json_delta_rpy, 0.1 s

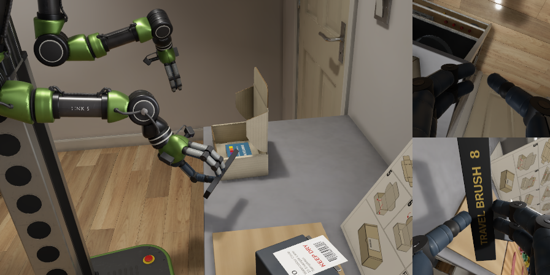R 362 -314 905, 71 -52 -46, 29 -39 88, 23, tips 0 -20 145, 12 20 146, -12 20 146. L 370 252 932, 13 -17 -98, 2 99 -17, 14, tips 0 16 146, 12 -15 147, -12 -16 147. Base. Camera 193 -1073 1423, 18 86 -47, 97 -25 -9

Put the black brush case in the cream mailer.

{"right": {"position": {"x": 1.0, "y": 6.3, "z": 0.9}, "rotation": {"roll": -1.5, "pitch": 0.6, "yaw": 3.6}, "grip": 0.07}}
